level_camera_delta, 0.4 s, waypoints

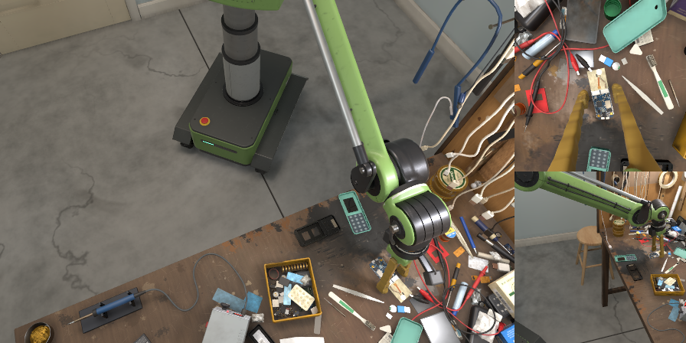R 311 849 194, 12 98 -17, -82 0 -58, 48. Camera 866, 1 88 48, 100 -1 0

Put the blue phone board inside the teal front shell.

R501504500499500500479
